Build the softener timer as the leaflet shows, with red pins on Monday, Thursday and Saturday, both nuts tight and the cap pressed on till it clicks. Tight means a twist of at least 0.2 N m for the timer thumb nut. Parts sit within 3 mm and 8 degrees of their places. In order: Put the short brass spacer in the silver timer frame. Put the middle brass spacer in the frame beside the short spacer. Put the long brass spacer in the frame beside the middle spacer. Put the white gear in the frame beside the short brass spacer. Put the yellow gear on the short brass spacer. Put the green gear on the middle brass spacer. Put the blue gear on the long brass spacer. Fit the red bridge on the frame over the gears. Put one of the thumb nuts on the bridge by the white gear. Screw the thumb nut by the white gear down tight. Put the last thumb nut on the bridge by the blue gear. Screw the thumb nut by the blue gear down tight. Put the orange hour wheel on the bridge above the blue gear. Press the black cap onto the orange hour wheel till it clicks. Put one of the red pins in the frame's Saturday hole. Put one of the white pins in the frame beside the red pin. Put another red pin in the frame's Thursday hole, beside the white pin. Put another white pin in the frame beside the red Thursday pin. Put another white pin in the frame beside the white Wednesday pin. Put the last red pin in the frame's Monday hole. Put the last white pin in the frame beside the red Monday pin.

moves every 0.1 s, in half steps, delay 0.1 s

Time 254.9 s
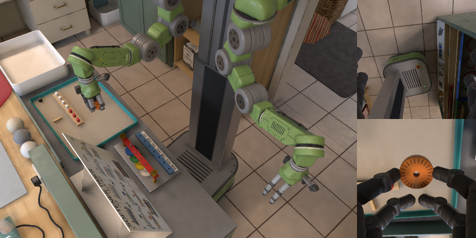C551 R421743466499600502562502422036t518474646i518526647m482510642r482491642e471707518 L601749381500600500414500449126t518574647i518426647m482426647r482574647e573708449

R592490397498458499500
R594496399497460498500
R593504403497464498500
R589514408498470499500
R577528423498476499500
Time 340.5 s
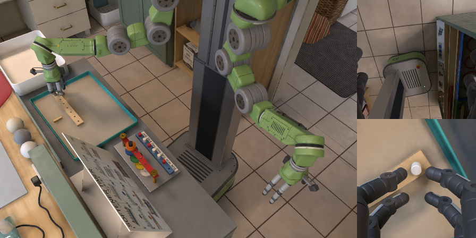C551 R367769512500600500487500599021t518482647i518519647m482518646r482482647e442707528 L601749381500600500414500449126t518574647i518426647m482426647r482574647e573708449

R499514502e500504500
R502510501e500502500
hold
hold
hold
Rt501503500i500497500m500497500r500503500
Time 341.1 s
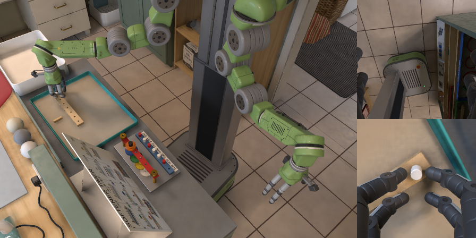C551 R367771512500600500487500599021t518482647i518519647m482518646r482482647e442709528 L601749381500600500414500449126t518574647i518426647m482426647r482574647e573708449

R500500503t501506500i500495500m500495500r500505500
Ri500495500
Rt500506500i500495500m500495500r500505500
Rt500503500i500494500m500495500r500505500
Rt500500499i500499500m500495500r500505500
Ri500500499m500495500r500505500
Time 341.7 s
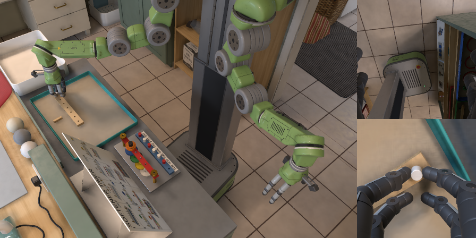C551 R367771512500600500487500599011t519487647i518514647m482512647r482488647e442709528 L601749381500600500414500449126t518574647i518426647m482426647r482574647e573708449

Rm500495500r500505500
Rm500495500r500505500
Rt500503499i500493498m500496498r500504498
Rt500507498i500487496m500491495r500509495
Ri500489496m500492495r500508495
